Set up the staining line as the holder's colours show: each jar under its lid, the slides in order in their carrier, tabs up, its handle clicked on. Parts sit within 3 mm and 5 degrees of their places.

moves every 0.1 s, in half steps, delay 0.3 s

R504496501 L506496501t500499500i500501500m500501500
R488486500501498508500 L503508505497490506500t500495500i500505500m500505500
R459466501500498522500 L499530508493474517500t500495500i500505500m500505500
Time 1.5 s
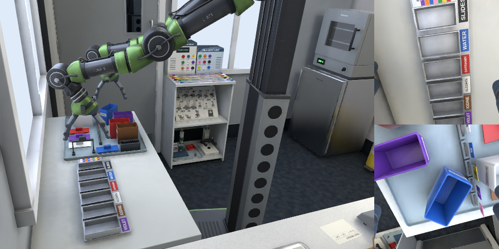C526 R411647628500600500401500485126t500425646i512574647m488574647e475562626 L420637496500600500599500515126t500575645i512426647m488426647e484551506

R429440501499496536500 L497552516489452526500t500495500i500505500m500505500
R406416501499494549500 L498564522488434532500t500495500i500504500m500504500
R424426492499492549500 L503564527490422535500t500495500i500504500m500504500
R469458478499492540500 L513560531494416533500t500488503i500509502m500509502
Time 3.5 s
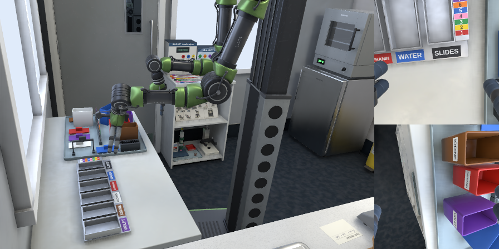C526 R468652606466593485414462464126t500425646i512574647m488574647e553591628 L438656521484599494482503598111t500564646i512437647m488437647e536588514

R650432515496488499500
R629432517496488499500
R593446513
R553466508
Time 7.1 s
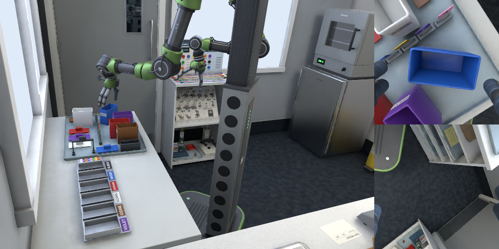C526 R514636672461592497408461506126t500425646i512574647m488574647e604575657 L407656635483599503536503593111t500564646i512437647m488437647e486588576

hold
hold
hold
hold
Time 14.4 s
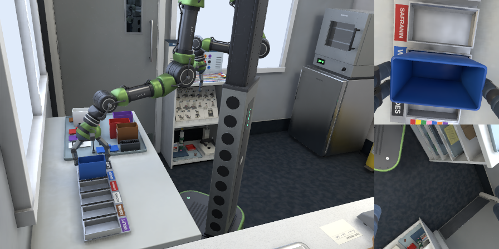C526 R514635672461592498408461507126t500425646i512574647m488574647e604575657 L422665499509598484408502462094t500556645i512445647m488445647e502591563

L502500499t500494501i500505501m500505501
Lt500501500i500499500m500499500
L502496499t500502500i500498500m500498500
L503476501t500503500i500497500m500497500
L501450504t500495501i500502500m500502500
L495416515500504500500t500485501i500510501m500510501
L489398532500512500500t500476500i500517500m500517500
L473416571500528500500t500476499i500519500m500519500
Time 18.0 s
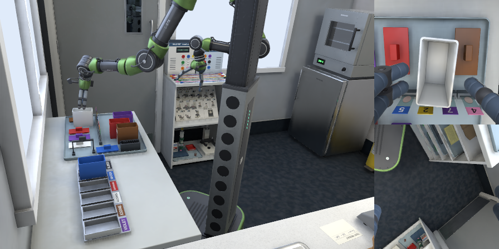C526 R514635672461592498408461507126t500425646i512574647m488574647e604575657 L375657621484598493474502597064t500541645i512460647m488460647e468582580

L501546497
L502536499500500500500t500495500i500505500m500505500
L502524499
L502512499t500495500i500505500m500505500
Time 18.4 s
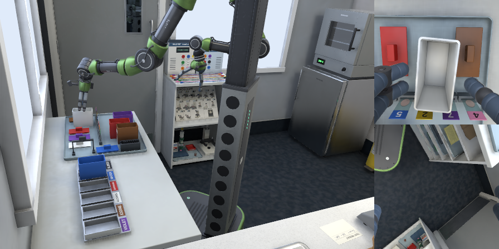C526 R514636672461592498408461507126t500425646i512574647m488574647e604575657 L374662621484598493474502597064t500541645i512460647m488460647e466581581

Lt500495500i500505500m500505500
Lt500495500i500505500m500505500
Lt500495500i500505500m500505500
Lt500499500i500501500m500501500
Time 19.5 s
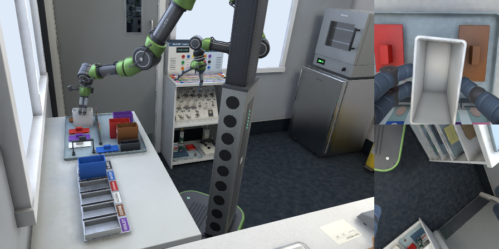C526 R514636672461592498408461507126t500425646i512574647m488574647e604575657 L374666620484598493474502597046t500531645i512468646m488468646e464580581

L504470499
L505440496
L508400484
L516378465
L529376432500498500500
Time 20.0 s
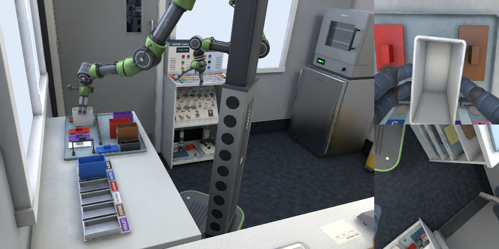C526 R514636672461592498408461507126t500425646i512574647m488574647e604575657 L374664620484598493474502597046t500531645i512468646m488468646e465580581

L542394401
L553424371499496498500
L560452355499496498500
L563476345499496498500
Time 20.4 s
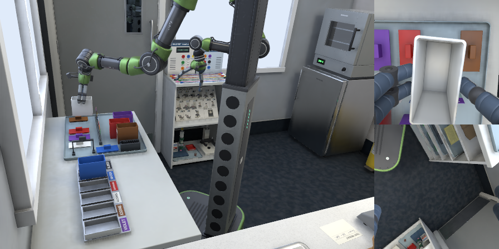C526 R514636672461592498408461507126t500425646i512574647m488574647e604575657 L377646614483598493474502597046t500531645i512468646m488468646e472584577

L564490343499496498500
L566496342499496498500
L566498342
L566500342498496501500
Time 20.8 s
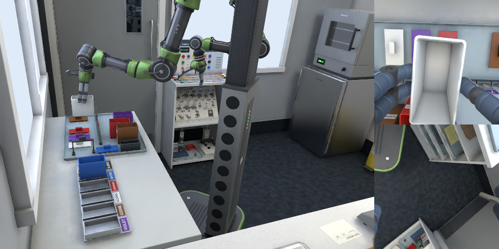C526 R514635672461592498408461507126t500425646i512574647m488574647e604575657 L387638588484598493472502596046t500531645i512468646m488468646e487589568

L566500342498496501500
L564500343498496501500
L564500343499496498500
L564500343499496498500
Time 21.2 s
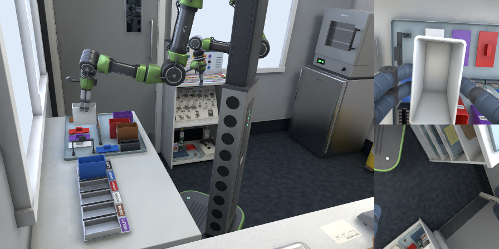C526 R514635672461592498408461507126t500425646i512574647m488574647e604575657 L396638565484598493470502595046t500531645i512468646m488468646e494591565

L566502342499496498500
L566502342500496500500
L566500342500496500500
L565500340497496499500
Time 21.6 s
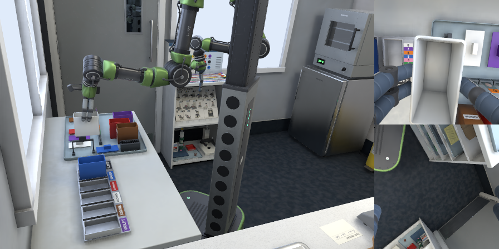C526 R514635672461592498408461507126t500425646i512574647m488574647e604575657 L407638536484598493468502595046t500531645i512468646m488468646e499591562

L563500341497496499500
L563500341497496499500
L563500341499496498500
L563504341499496498500
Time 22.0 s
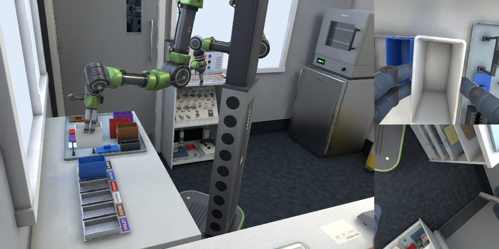C526 R514635672461592498408461507126t500425646i512574647m488574647e604575657 L416638514484598492466502594046t500531645i512468646m488468646e497591558

L564512345499496498500
L562536354498496501500
L555562370498496501500
L541584404
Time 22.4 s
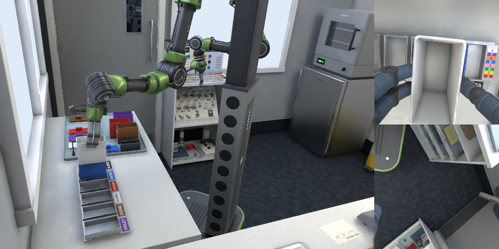C526 R514635672461592498408461507126t500425646i512574647m488574647e604575657 L428639485485599492464502593046t500531645i512468646m488468646e491587544

L527592439
L515570472
hold
hold
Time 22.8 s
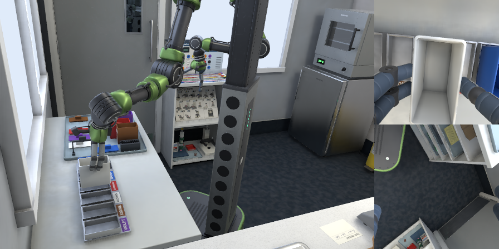C526 R514635671461592498408461507126t500425646i512574647m488574647e604575657 L434649468484598492462502593046t500531645i512468646m488468646e490584533

hold
hold
hold
hold
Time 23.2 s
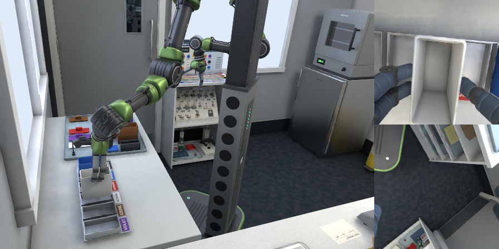C526 R514635672461592498408461507126t500425646i512574647m488574647e604575657 L436656465485598491462502593046t500531645i512468646m488468646e489582529

hold
L499498503
hold
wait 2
L499508503499500498500
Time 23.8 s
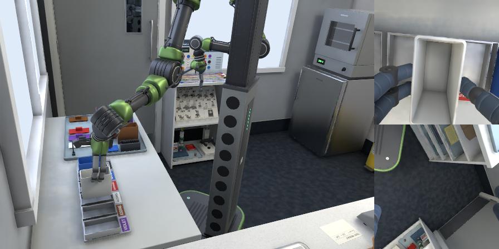C526 R514635671461592498408461507126t500425646i512574647m488574647e604575657 L435656466485598491462502593046t500531645i512468646m488468646e489582529

L499518503
L499524503
L499524503
L501526502
L501530502
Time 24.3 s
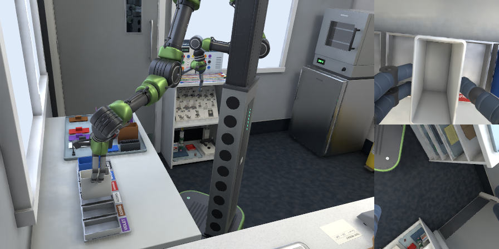C526 R514635672461592498408461507126t500425646i512574647m488574647e604575657 L435658466485599491462503593046t500531645i512468646m488468646e488582529

L501528502
L501522502
L501512502
hold
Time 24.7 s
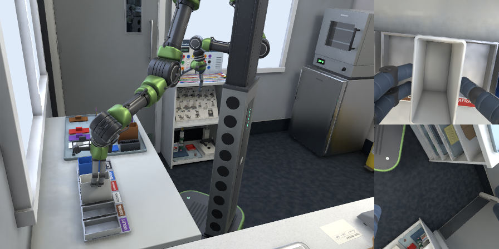C526 R514635672461592498408461507126t500425646i512574647m488574647e604575657 L435663466486599491462503593046t500531645i512468646m488468646e487581527

L503500501
hold
hold
hold
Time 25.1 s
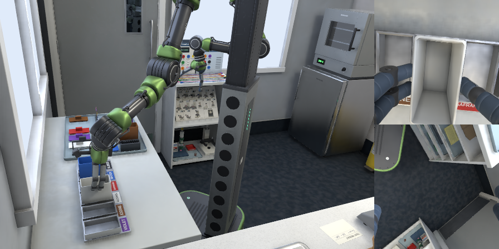C526 R514635672461592498408461507126t500425646i512574647m488574647e604575657 L435665466486599491462503593046t500531645i512468646m488468646e487580527

Lt500484496i500514497m500514497
Lt500495499i500505499m500505499
L501498502t500501500i500499500m500499500
L501496502t500502500i500498500m500498500
L501480502t500503500i500497500m500497500
L501464502t500503500i500496500m500496500
L501446502t500505500i500495500m500495500
L501442504
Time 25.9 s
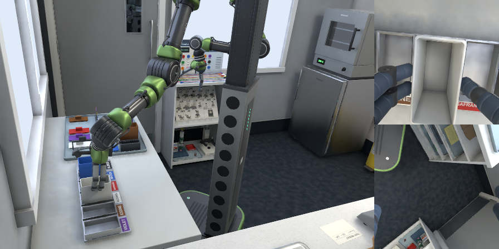C526 R514635671461592498408461507126t500425646i512574647m488574647e604575657 L435665466486599491462503593051t500534645i512466646m488466646e487580527

L501456502t500503501
Lt500502501
hold
hold
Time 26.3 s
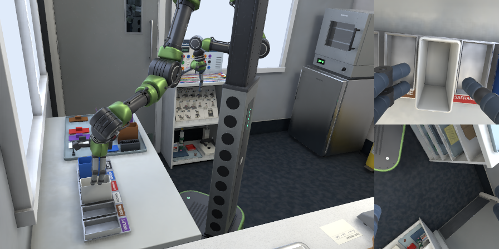C526 R514635672461592498408461507126t500425646i512574647m488574647e604575657 L435657466486599491462503593060t500539645i512462646m488462646e488582529

hold
hold
B498502500
B490510500
L503498501 B480520500
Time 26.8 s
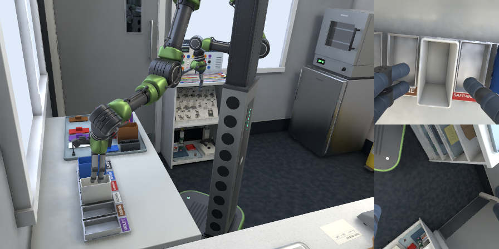C526 R514635671461592498408461507126t500425646i512574647m488574647e604575657 L435656466486599491462503593062t500540646i512461646m488461646e488582529

B470529501
B463536501
B458541501
B458542501
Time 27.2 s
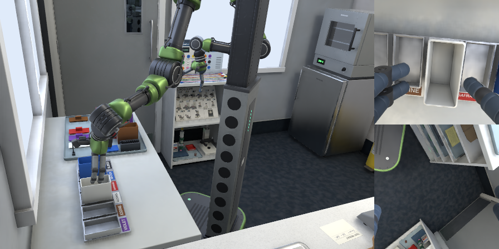C526 R516636666461592497408461507126t500425646i512574647m488574647e609575647 L437655460486598490462504593062t500540646i512461646m488461646e492582520

B461539501
B467533501
B474525501
B484515501
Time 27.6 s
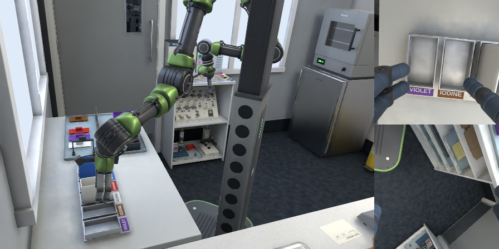C526 R526635643461592498408461507126t500425646i512574647m488574647e616575629 L447656437485599491462503592062t500540646i512461646m488461646e500582501

hold
hold
hold
hold
